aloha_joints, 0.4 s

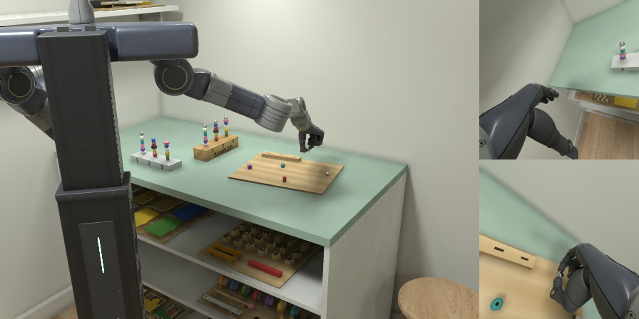R joints 88 66 -88 54 51 -41 28, 422 -708 66, 2 -3 -100, 64 -76 4, 3, tips 18 33 106, 19 59 108, 6 45 65, -10 42 58, -21 41 52. L joints -43 41 52 112 -24 -98 -24, 495 182 218, 0 0 -100, -100 0 0, 96, tips 15 12 123, 21 -106 124, 4 -106 125, -13 -107 122, -28 -104 102. Torso joints 633. Base. Camera -1185 -183 683, 92 -15 -36, -17 -99 -2
[-0.758, 0.712, 0.913, 1.958, -0.421, -1.713, -0.424, 1.00, 0.015, 0.012, 0.123, 0.021, -0.106, 0.124, 0.004, -0.106, 0.125, -0.013, -0.107, 0.122, -0.028, -0.104, 0.102, 1.532, 1.145, -1.540, 0.944, 0.891, -0.714, 0.487, 0.04, 0.018, 0.033, 0.106, 0.019, 0.059, 0.108, 0.006, 0.045, 0.065, -0.010, 0.042, 0.058, -0.021, 0.041, 0.052, 0.633, 0.000, 0.000, 0.000]

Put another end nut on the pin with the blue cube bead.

[-0.759, 0.711, 0.913, 1.958, -0.420, -1.712, -0.423, 1.00, 0.015, 0.012, 0.123, 0.021, -0.106, 0.124, 0.004, -0.106, 0.125, -0.013, -0.107, 0.122, -0.028, -0.104, 0.102, 1.599, 1.157, -1.594, 1.230, 0.964, -0.759, 0.351, 0.01, 0.018, 0.035, 0.105, 0.019, 0.054, 0.106, 0.006, 0.044, 0.065, -0.010, 0.042, 0.057, -0.021, 0.041, 0.052, 0.633, 0.000, 0.000, 0.000]
